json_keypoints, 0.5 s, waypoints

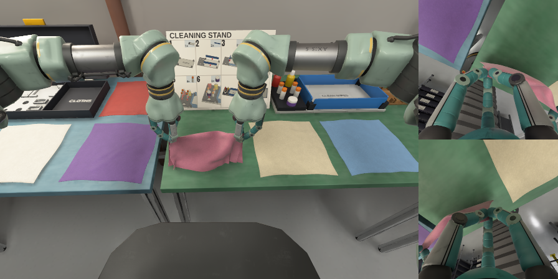R 491 -101 119, 0 -3 -100, -88 -47 1, 0, tips 0 -8 146, 6 1 147, -9 5 146. L 489 116 119, 0 3 -100, 88 -48 -2, 3, tips 0 10 148, 7 -5 148, -8 -6 147. Base. Head 0 48. Camera 106 0 534, 67 0 -75, 0 -100 0
{"right": {"points": [490.7, -98.0, 238.9, 499.6, -96.8, 118.9, 481.9, -106.1, 119.1], "thumb": [0.0, -7.6, 145.8], "index": [6.5, 1.4, 146.8], "middle": [-8.6, 4.8, 145.7]}, "left": {"points": [489.6, 112.2, 239.3, 499.5, 110.7, 119.2, 479.4, 121.7, 119.6], "thumb": [0.0, 9.8, 147.8], "index": [7.3, -5.0, 148.4], "middle": [-8.0, -5.5, 147.0]}, "base": [0.0, 0.0, 0.000], "head": [-0.001, 0.838]}

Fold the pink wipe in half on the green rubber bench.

{"right": {"points": [478.9, -102.0, 281.3, 491.8, -94.5, 161.3, 466.2, -109.8, 161.3], "thumb": [0.0, 7.3, 137.2], "index": [-15.7, -9.2, 130.7], "middle": [11.4, -6.7, 132.6]}, "left": {"points": [475.8, 115.9, 281.4, 491.2, 107.9, 161.3, 459.9, 125.0, 161.4], "thumb": [0.0, -11.0, 136.0], "index": [-17.3, 10.2, 130.4], "middle": [14.6, 8.1, 131.3]}, "head": [0.000, 0.838]}
